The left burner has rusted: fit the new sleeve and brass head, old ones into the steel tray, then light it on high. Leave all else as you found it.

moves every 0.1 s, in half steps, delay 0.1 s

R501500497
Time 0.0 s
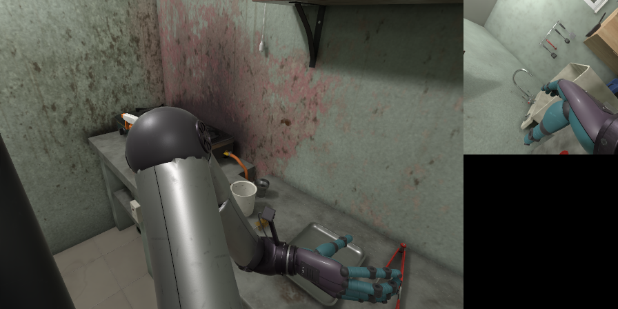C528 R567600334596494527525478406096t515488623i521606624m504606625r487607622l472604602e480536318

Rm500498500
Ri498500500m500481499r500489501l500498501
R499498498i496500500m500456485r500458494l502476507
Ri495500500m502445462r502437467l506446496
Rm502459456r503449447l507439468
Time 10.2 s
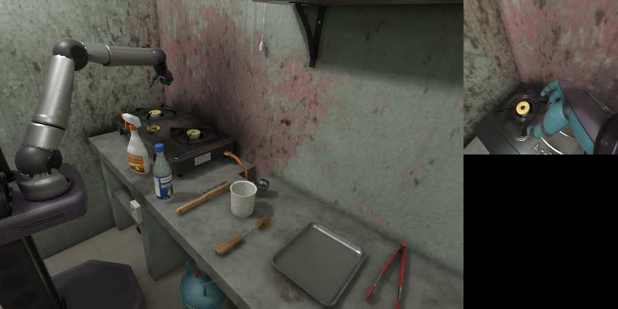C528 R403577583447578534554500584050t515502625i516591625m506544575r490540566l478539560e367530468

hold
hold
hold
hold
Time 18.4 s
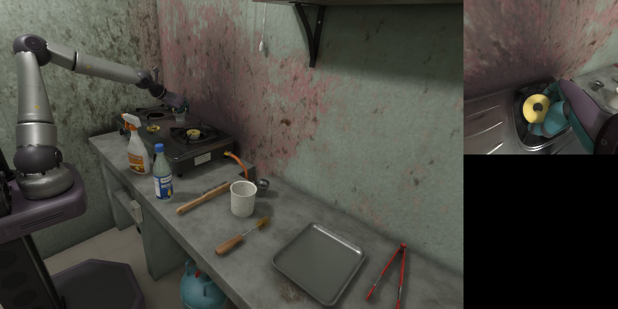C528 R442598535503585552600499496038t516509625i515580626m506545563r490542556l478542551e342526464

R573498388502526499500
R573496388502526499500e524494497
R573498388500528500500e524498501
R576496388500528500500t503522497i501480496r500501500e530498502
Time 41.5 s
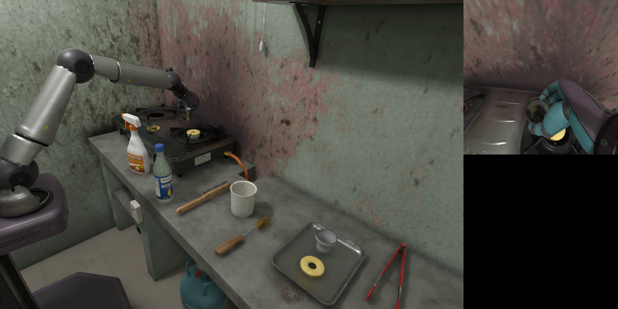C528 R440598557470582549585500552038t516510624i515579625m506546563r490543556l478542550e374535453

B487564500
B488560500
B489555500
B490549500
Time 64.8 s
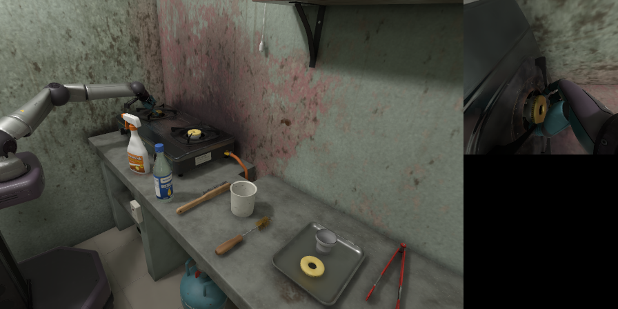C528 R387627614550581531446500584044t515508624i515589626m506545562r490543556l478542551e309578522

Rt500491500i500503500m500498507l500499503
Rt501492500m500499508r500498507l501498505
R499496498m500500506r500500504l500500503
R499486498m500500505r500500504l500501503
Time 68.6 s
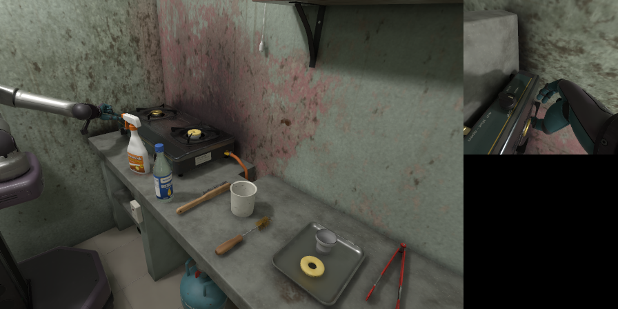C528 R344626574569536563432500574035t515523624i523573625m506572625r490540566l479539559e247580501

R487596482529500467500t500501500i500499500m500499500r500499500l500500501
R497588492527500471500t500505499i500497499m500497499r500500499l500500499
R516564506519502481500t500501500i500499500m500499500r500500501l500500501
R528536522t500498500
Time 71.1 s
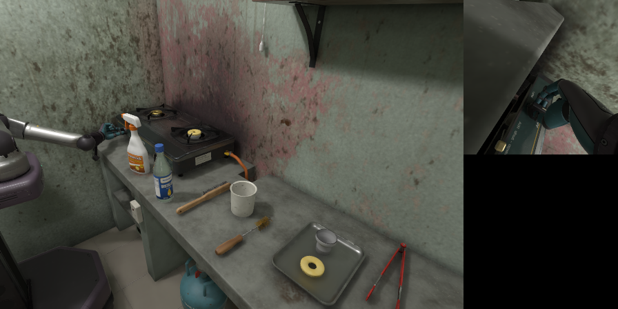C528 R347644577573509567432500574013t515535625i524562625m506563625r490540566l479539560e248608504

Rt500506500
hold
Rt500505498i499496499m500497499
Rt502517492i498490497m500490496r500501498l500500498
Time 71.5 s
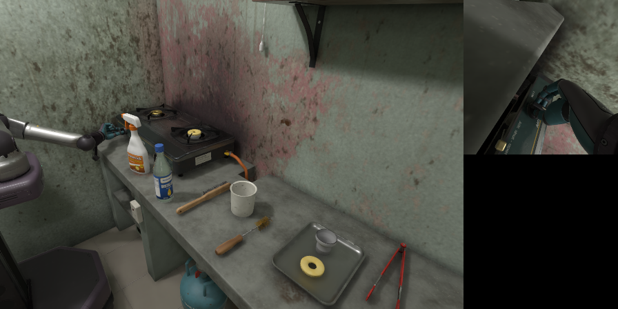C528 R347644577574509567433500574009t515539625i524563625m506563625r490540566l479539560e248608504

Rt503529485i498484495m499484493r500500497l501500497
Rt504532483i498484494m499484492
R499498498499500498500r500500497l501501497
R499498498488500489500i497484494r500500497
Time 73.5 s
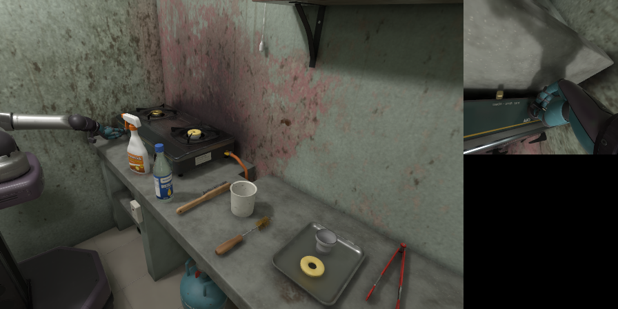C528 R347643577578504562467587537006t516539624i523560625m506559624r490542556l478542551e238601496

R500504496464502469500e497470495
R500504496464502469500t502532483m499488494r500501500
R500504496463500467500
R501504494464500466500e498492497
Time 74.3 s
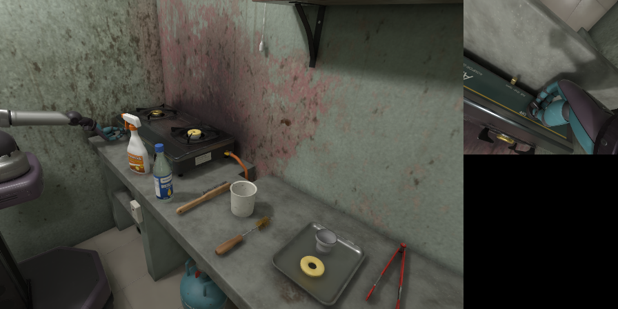C528 R347644578579499562503600497006t519539624i523562625m506556623r490543556l478542551e237600494

hold
hold
Rm499489495
hold
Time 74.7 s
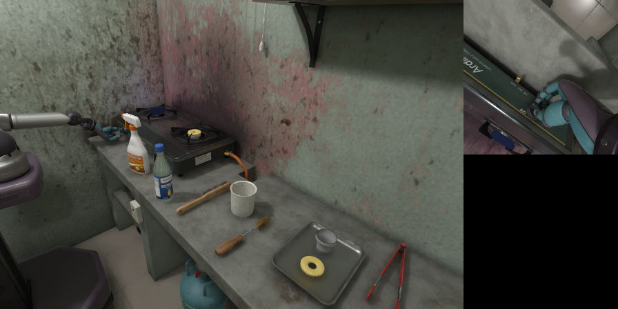C528 R347643578579499561508599491006t516539624i524560625m507559624r490543556l478542551e237603494

hold
Re500498500
Re504470507
hold
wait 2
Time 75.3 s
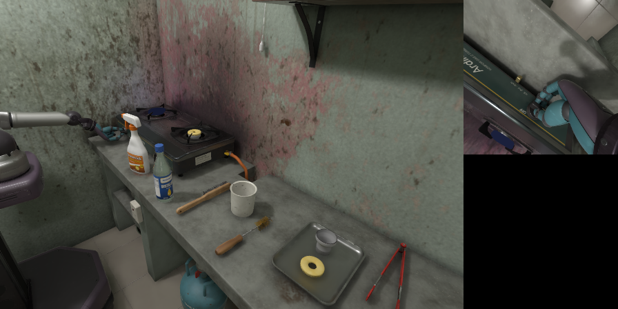C528 R347643578579499561509599491006t516539624i524560625m507559624r490543556l478542551e237599494

Rt500531484i497485494
R500504493t500516494i499493498m499495498
R499504491t500499500i501500500m500501500
Rt500498500i500502500m500502500
Rt500496500i500504500m501504500
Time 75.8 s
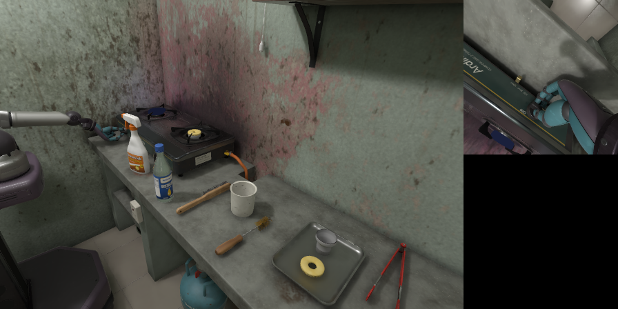C528 R347644577579499561508599491010t515536624i524561625m507560624r490543556l478542551e237599494

R497502492t500487499i500512500m500512500r500498502l500499502
R492500491t500472499i500523500m500523501r500497504
R485500484t500465499i500531500m499529501r500498506l501498505
R478496476498500501500t500476500i500520500l501497504
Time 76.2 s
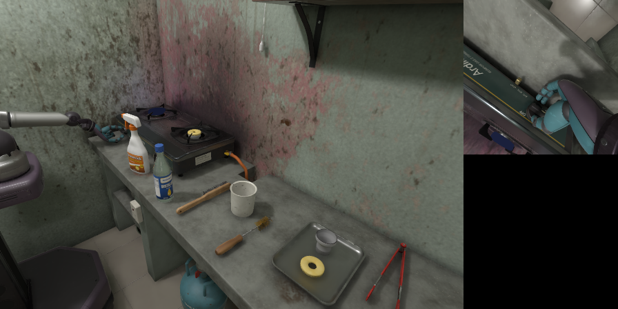C528 R346644576579499561508599491058t516511624i524584626m507582626r490540560l478541553e236599493

R475488464492500510500r500500503l501498505e514356491
R474478455482500521500m500507499r500500502l500499504e529314494
R475468449476500529500m500505499r500500502e541304490
R475460449473498532500i499500500m500502500r500500502e535360480
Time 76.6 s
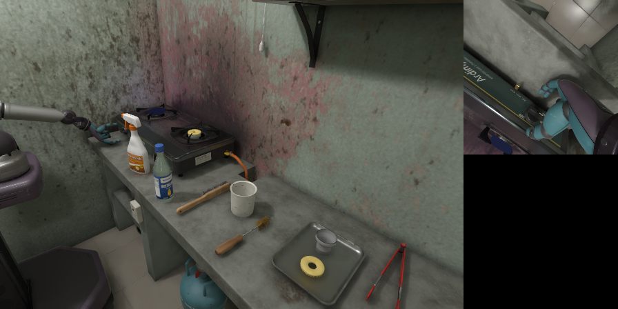C528 R341641569579511561499599483079t515500624i524593625m506594625r490540564l478539559e238576491

R480462449472500530500t500501500m500499500r500500502e528400477
R480462449472500530500r500500502
R480464449472500530500
R482466452473500529500
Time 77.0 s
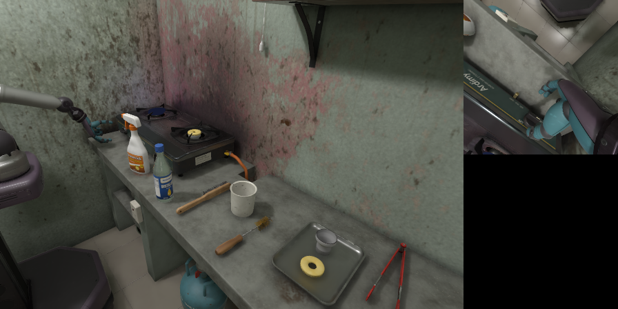C528 R337636559574537556480592465078t515500624i523593625m506593625r490540566l478539559e243559486

R489474467482502521500
R495486482490502511500
hold
hold
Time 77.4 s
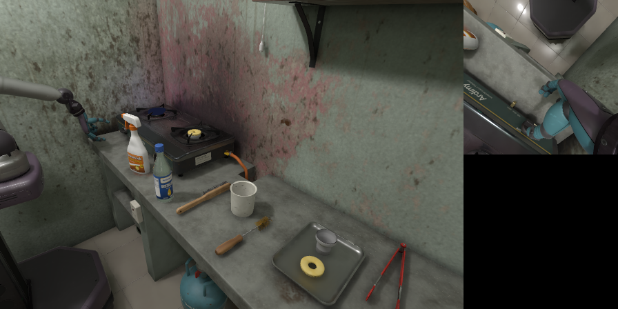C528 R336634556571546553474588460078t515500624i523593625m506593625r490540566l478539559e246554485

hold
hold
R500500500
hold
R501502502
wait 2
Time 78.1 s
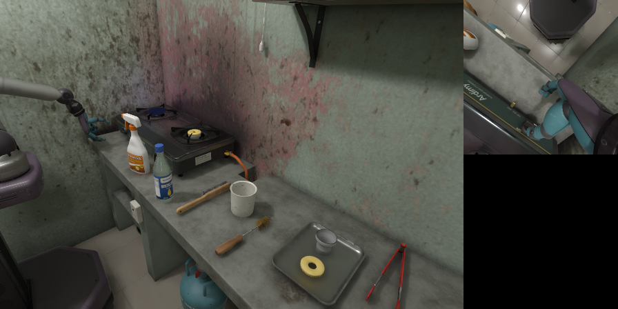C528 R336634557571546553474588460078t515500624i523593625m506593625r490540566l478539559e246554485

hold
hold
hold
hold
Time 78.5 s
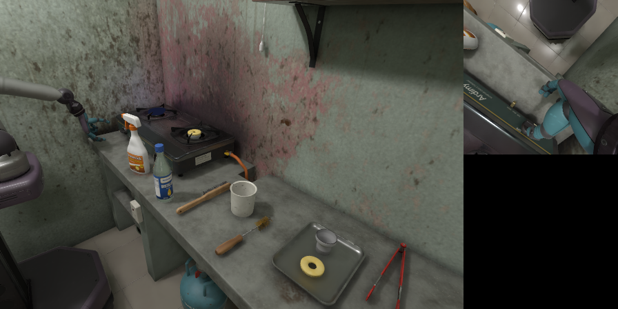C528 R336634557571546553474588460078t515500624i523593625m506593625r490540566l478539559e246554485

hold
hold
hold
hold
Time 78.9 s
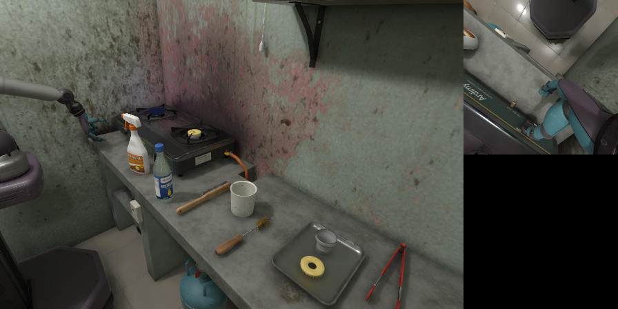C528 R336634557571546553474588460078t515500624i523593625m506593625r490540566l478539559e246554485

done
